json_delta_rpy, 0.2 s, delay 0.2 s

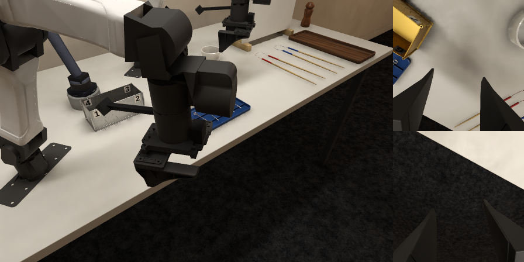R 399 -298 122, 4 1 -100, -5 100 0, 75. L 396 297 128, 0 0 -100, 4 100 0, 75. Camera 567 -597 489, -22 73 -64, 96 29 0

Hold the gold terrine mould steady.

{"right": {"position": {"x": -5.7, "y": 10.5, "z": 0.4}, "rotation": {"roll": -1.1, "pitch": -0.3, "yaw": 0.0}, "grip": 0.47}, "left": {"position": {"x": -1.3, "y": -2.1, "z": -0.5}, "rotation": {"roll": -0.2, "pitch": 0.2, "yaw": 2.1}}}
